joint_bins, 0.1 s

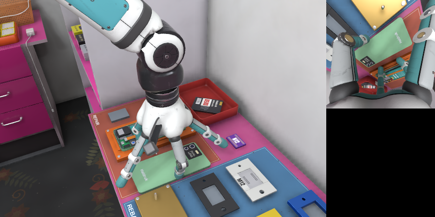R joints -3 31 107 0 42 -94, 576 23 36, 0 -1 -100, -12 99 -1, 90, tips 0 -53 147, 112 -36 130, 32 43 147, -31 43 147, -113 -37 129. Torso joints 662. Base. Camera 476 -384 491, 18 76 -62, 96 -29 -7

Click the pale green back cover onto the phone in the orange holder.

128 129 128 129 127 127 145 128 128 128 128 128 128 128 128 128 128 128 128 128 128 128 128 128 128 128
